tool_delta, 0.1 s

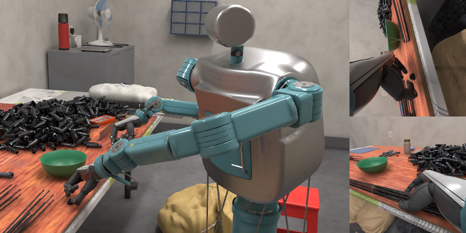R -190 529 1484, -9 75 -66, -99 0 13, 17, tips 15 23 124, 16 66 125, 6 44 70. L -280 541 1050, -59 71 -38, 54 0 -84, 17, tips 17 -25 106, 17 -70 108, 6 -44 75. Camera 553, 1 26 97, 100 -4 0

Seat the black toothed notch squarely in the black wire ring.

R497499502500501501485t501513497i501488497m500500497 L500500500500500500501t500500500i500500499m501500500
